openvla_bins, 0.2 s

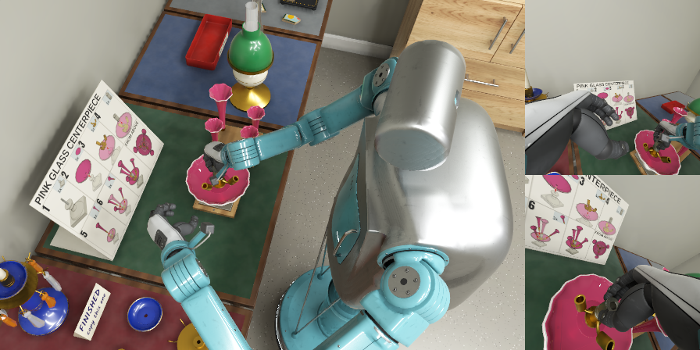R -131 -13 1369, -7 54 84, -56 -71 42, 20, tips 17 28 124, 24 60 125, 6 66 125. L -179 89 1071, 27 -25 93, 92 34 -18, 40, tips 15 -19 125, 24 -74 126, 6 -75 125. Base. Camera 1308, 4 -53 -85

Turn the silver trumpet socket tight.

128 128 128 128 136 138 14 127 128 128 128 128 128 128 126 128 128 128 128 128 128 128 107 128 128 128 128 128 128 128 128 128 128 128 128
